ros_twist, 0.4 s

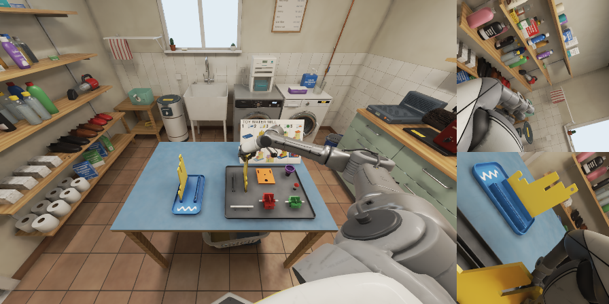R 657 -402 982, 32 -13 -94, 38 93 0, 1, tips 17 40 134, 25 57 136, 7 57 135, -12 55 132. L 508 351 1469, 69 -71 16, -72 -64 26, 104, tips 9 10 133, 25 -112 135, 6 -113 135, -11 -113 131. Base. Head -26 41. Camera 130 -37 1579, 68 -33 -65, -43 -90 0

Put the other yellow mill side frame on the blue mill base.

right_twist: {linear: {x: 0.001, y: 0.001, z: 0.092}, angular: {x: 0.00, y: 0.00, z: 0.00}}
right_gripper: {position: 0.000}
right_thumb: {thumb_x: 0.001, thumb_y: 0.003, thumb_z: 0.001}
right_index: {index_x: 0.000, index_y: -0.003, index_z: 0.000}
right_middle: {middle_x: 0.000, middle_y: 0.000, middle_z: 0.000}
right_ring: {ring_x: 0.000, ring_y: 0.000, ring_z: 0.000}
left_twist: {linear: {x: 0.000, y: 0.000, z: 0.000}, angular: {x: 0.00, y: 0.00, z: 0.00}}
left_gripper: {position: 0.104}
left_thumb: {thumb_x: 0.000, thumb_y: 0.000, thumb_z: 0.000}
left_index: {index_x: 0.000, index_y: 0.000, index_z: 0.000}
left_middle: {middle_x: 0.000, middle_y: 0.000, middle_z: 0.000}
left_ring: {ring_x: 0.000, ring_y: 0.000, ring_z: 0.000}
cmd_vel: {linear: {x: 0.000, y: 0.000}, angular: {z: 0.000}}
head: {pan: 0.00, tilt: 0.00}
